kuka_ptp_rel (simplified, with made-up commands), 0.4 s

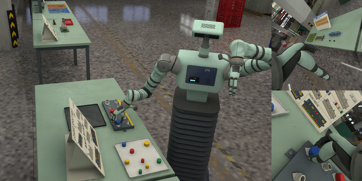R joints -13 23 23 125 37 -108 79, 297 -495 45, 0 0 -100, 53 -85 0, 30, tips 12 14 105, 17 57 105, 4 57 105. L joints 119 58 -77 91 121 -103 91, 523 122 484, 0 0 -100, -100 0 0, 81, tips 13 10 103, 18 -89 104, 3 -90 105. Torso joints 297. Base. Camera 1806 -103 1056, -88 -16 -44, -20 98 4

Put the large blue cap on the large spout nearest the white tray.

R: PTP_REL {A1 -12.54, A2 18.81, A3 1.31, A4 -6.35, A5 27.65, A6 34.35, A7 -50.58}
R: GRIP(44.5)
R: SET_thumb({thumb_x 0.2, thumb_y -5.3, thumb_z 0.1})
R: SET_index({index_x 0.0, index_y 8.3, index_z 0.1})
R: SET_middle({middle_x -0.1, middle_y 9.1, middle_z 0.1})
L: PTP_REL {A1 -0.20, A2 -0.07, A3 0.02, A4 -0.24, A5 -0.13, A6 0.12, A7 -0.25}
